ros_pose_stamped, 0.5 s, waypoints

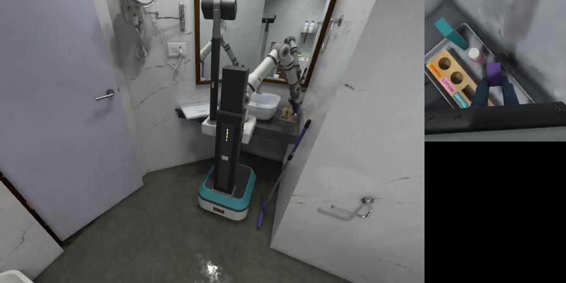R 532 -411 806, 32 -27 -91, -65 -76 0, 21. Base. Camera -1141 -257 1434, 77 30 -56, 38 -93 3
pose: {position: {x: 0.5317, y: -0.4106, z: 0.8060}, orientation: {x: 0.916, y: -0.338, z: 0.202, w: 0.073}}
gripper: {position: 0.0209}
base: {forward: 0.0000, left: 0.0000, turn_left: 0.000}

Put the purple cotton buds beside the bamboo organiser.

pose: {position: {x: 0.5095, y: -0.3982, z: 0.8673}, orientation: {x: 0.942, y: -0.269, z: 0.195, w: 0.038}}
gripper: {position: 0.0152}
